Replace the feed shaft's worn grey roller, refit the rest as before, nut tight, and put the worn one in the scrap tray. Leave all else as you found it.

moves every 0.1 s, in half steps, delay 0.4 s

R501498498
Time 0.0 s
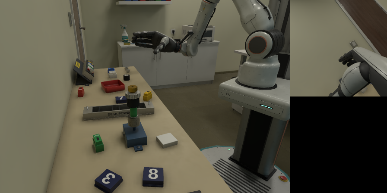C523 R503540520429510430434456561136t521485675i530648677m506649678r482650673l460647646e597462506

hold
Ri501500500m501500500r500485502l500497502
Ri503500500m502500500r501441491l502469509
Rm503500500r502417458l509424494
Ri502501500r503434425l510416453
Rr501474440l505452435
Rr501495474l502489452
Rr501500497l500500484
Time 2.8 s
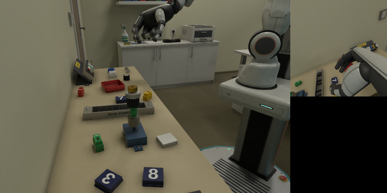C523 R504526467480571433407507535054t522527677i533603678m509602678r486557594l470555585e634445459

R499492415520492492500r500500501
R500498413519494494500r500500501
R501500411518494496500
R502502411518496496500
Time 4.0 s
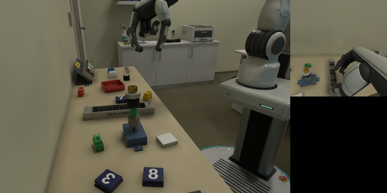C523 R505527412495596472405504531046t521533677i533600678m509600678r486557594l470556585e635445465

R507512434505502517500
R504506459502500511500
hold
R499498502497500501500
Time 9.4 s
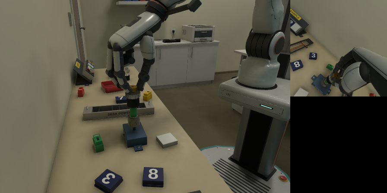C523 R493548380500600501409500458013t526548676i535583678m508582677r486558581l469559574e605449448

R501500504498456499500
R501498503498464499500t500530488
hold
hold
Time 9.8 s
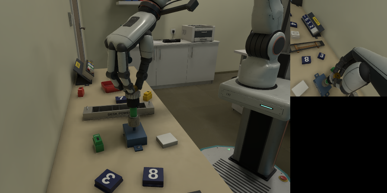C523 R493548380500600501427500432014t521548676i534582678m508584677r486560580l469560572e602450449

hold
R499500502t499517495i498491497m500492497
Rt500502500i500499500m500499500
R500500500t500499500i500501500m500501500
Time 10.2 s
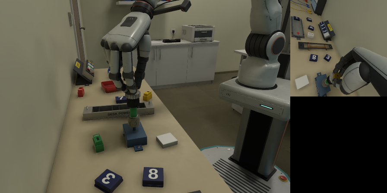C523 R493548380499600500445499416014t521548676i534583678m508583677r486560580l469560572e597451449

R498500499t500499500i500502500m500502500
R496498492t500499500i499502500m500502500
R488498487t500499499i500503500m500503500
R465498491t499496499i500509500m500507500r500498503l500499502
R449498505t499499499i500507500r500497509l501497508
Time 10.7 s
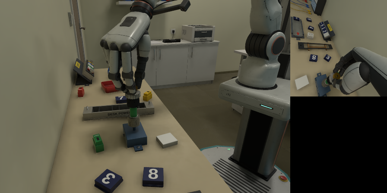C523 R493548380500600500445500417018t522545677i534584678m508585678r486560580l469560572e597451449

R474498542r500499507l501498505
R519498571t500503499r500499504l501497505
R550494537499500502500t500502500m500501500r500500503l501498504
R563496480r500501504l501498504
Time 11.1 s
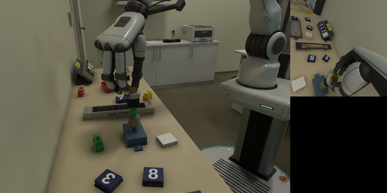C523 R487548378500600500445500417035t522534677i534591678m508590678r486559582l469559573e594453447

R574502455i500496499r500500503
R572502460i500489497r500500503l500500502
R523502453i500494498m501493499l500501502
R467502445i500499500m501488497r500499502
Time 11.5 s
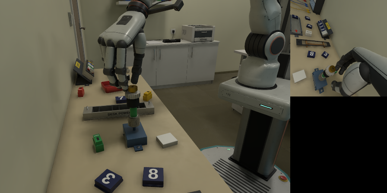C523 R490547386498600499444498417036t521539676i533600680m508593678r486558589l470555581e597451451

R444502473i500502501m501496499
R452500514m501500500
R452496532m500502500
R445498533t490503500
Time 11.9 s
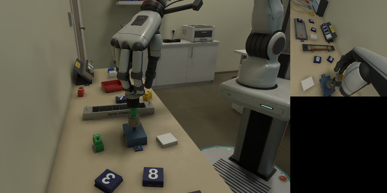C523 R498547376499600500445500417032t521540676i534591677m509594678r486558593l470555584e602449450

R471498556t487510498
R516498572t494511498
R550496537t500502500
R564496483t503499500
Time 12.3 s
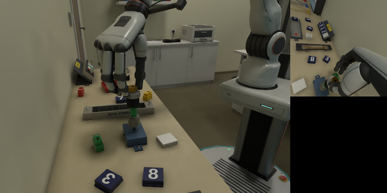C523 R488548377501600501445501417043t528529678i534593678m509593678r486557594l470555584e593453447

R574500455
R573502458t502499500i501489498
R524502451i500493498m500493499
R467502443i500499500m500488498
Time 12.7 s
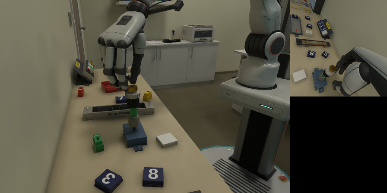C523 R490547387498600499444499417034t519541676i532599679m509593677r486557594l470555584e596451451

R444500473m500496499
R454500515m501500500
R450496531m500501500
R443496533t491502500
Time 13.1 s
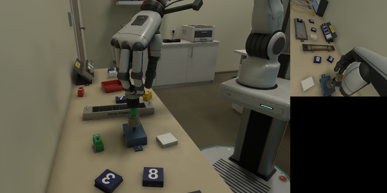C523 R498547376499600500445500417032t521540676i534592677m509594678r486557594l470555584e602449450

R471498557t487510498
R518498573t493512498m500501500
R552496538t500502499
R564496483t502499500
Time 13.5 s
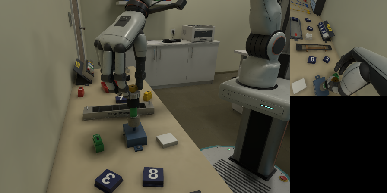C523 R488548377501600501445501417043t529528678i534593678m509592678r486557594l470555584e593453447

R574500455t503498500
R573502457i501489498
R524500451i499492498
R467500445i500499500m500489498
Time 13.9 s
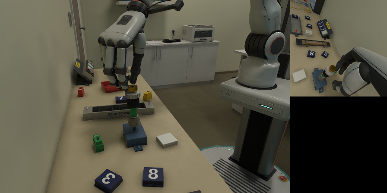C523 R490547387498600499444499417034t519541676i533600679m509593678r486557594l470555584e597451451

R446500474
R454500515t500500501m500499500
R450496531i500501500m500501500
R443498533t491503500
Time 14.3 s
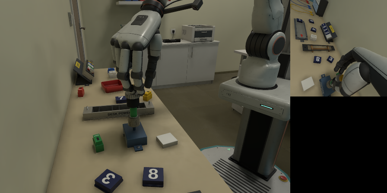C523 R498547376499600500445500417032t521540676i534591677m509594678r486557594l470555584e602449450

R471500556t489511498
R518498573t495511498
R553494536t500502499
R564496483t502499500
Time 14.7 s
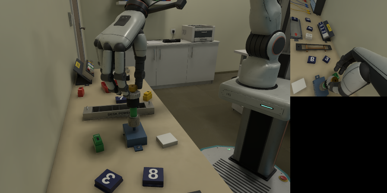C523 R488547377501600501445501417043t527529679i534593678m509593678r486557594l470555584e593453447

R574500455
R573502457i501489498
R524500451i499493498
R467502445i500499500m500489497
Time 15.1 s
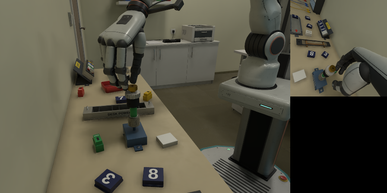C523 R490547387498600499444499417034t519541676i533600679m509593678r486557594l470555584e597451451

R444500473
R454500515m500499500
R452496532t498501500m500501500
R445498533t491503499
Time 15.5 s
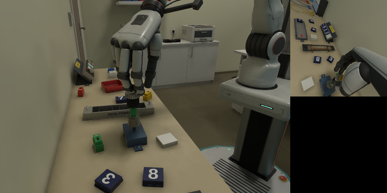C523 R498547376499600500445500417032t521540677i534592677m509594678r486557594l470555584e602449450

R471498556t488511498
R516498572t494511498
R552496538t500502500
R563496480t503499500
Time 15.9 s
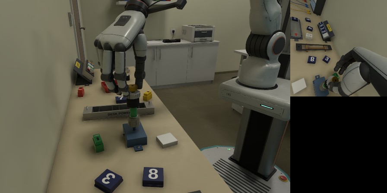C523 R488547377501600501445501417042t527529678i534593678m509592678r486557594l470555584e593453447

R574500455
R575500457i500489498
R525500449i499493498
R467502445i500499499m500489497
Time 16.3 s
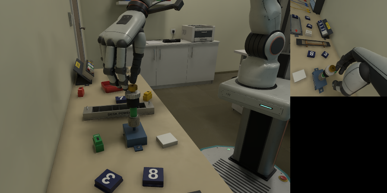C523 R490547387498600499444499417033t519541676i533599679m509593678r486557594l470555584e597451451

R445502476i500501500
R454498515i500502501m500500501
R450494531m500501501
R445496533t491502500
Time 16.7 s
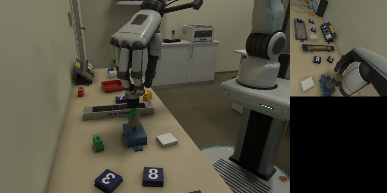C523 R498547376499600500445500417031t521540676i533591677m509594678r486557594l470555584e602449450

R471498557t487510499
R516498572t493511498
R550496537t500502500
R563496480t503499500
